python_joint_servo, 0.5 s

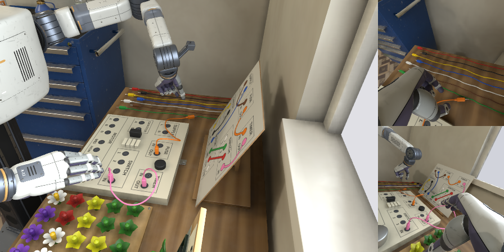R joints 15 64 -7 120 108 -52 -15, 463 -207 187, 4 56 -82, 67 60 44, 96, tips 15 -12 123, 21 106 124, 4 106 125, -13 107 122, -28 104 102. L joints 106 43 -115 101 89 -105 -152, 517 315 119, 38 20 -90, 79 -58 20, 14, tips 15 -26 124, 15 -67 126, 6 -44 75, -10 -41 66, -21 -39 60. Torso joints 616. Base. Camera 850 -546 661, -26 76 -60, 94 34 2
right.servo_j([0.256, 1.124, -0.126, 2.088, 1.886, -0.901, -0.259])
right.gripper.move(0.096)
right.move_thumb(0.015, -0.012, 0.123)
right.move_index(0.021, 0.106, 0.124)
right.move_middle(0.004, 0.106, 0.125)
right.move_ring(-0.013, 0.107, 0.122)
right.move_little(-0.028, 0.104, 0.102)
left.servo_j([1.842, 0.750, -2.014, 1.769, 1.561, -1.830, -2.647])
left.gripper.move(0.014)
left.move_thumb(0.015, -0.026, 0.124)
left.move_index(0.015, -0.067, 0.126)
left.move_middle(0.006, -0.044, 0.075)
left.move_ring(-0.010, -0.041, 0.066)
left.move_little(-0.021, -0.039, 0.060)
torso.move(0.616)
base.move(0.000, 0.000, 0.000)

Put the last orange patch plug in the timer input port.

right.servo_j([0.255, 1.124, -0.125, 2.088, 1.886, -0.901, -0.259])
left.servo_j([1.743, 0.658, -2.185, 1.815, 1.255, -1.791, -2.760])
left.move_middle(0.006, -0.043, 0.074)
left.move_little(-0.021, -0.039, 0.059)
